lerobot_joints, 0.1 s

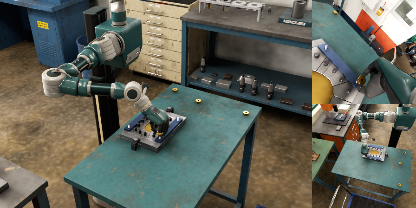R joints 106 93 -113 119 -107 49 -158, 458 -351 73, 0 0 -100, 98 18 0, 11, tips 15 28 124, 15 64 126, 7 45 63, -10 43 56, -22 42 51. Torso joints 649. Base. Camera 1051 -1426 993, -42 74 -53, 88 48 -3
{"j1.pos": 106.1, "j2.pos": 93.1, "j3.pos": -112.8, "j4.pos": 119.4, "j5.pos": -107.4, "j6.pos": 49.4, "j7.pos": -158.1, "grip.pos": 12, "thumb_x.pos": 15.1, "thumb_y.pos": 28.0, "thumb_z.pos": 124.3, "index_x.pos": 15.0, "index_y.pos": 64.1, "index_z.pos": 125.8, "middle_x.pos": 6.6, "middle_y.pos": 44.7, "middle_z.pos": 62.6, "ring_x.pos": -9.9, "ring_y.pos": 42.7, "ring_z.pos": 55.9, "little_x.pos": -21.7, "little_y.pos": 41.7, "little_z.pos": 51.1, "t1.pos": 649.0, "forward.pos": 0.0, "left.pos": 0.0, "turn_left.pos": 0.0}

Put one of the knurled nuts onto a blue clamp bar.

{"j1.pos": 105.8, "j2.pos": 93.1, "j3.pos": -113.0, "j4.pos": 119.3, "j5.pos": -107.7, "j6.pos": 48.8, "j7.pos": -158.0, "grip.pos": 0, "thumb_x.pos": 17.0, "thumb_y.pos": 43.5, "thumb_z.pos": 120.2, "index_x.pos": 17.3, "index_y.pos": 48.9, "index_z.pos": 121.4, "middle_x.pos": 6.6, "middle_y.pos": 44.7, "middle_z.pos": 62.5, "ring_x.pos": -10.0, "ring_y.pos": 43.0, "ring_z.pos": 55.7, "little_x.pos": -21.0, "little_y.pos": 40.8, "little_z.pos": 51.8, "t1.pos": 649.0, "forward.pos": -0.1, "left.pos": -0.1, "turn_left.pos": 0.0}
